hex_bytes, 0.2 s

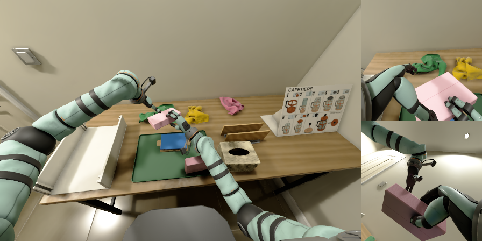R -54 419 407, -72 33 61, -20 -94 28, 29, tips 12 17 104, 17 59 105, 3 59 105. L -118 378 431, 58 82 -1, 52 -37 -77, 81, tips 13 28 92, 18 -107 92, 3 -108 93. Base. Head -4 43. Camera 1445, 0 73 69, 100 -1 0

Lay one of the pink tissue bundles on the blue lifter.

7F78007F4800800800D16800800800800800800800800800800800800800800800000800800800800800800800800800800800800800800
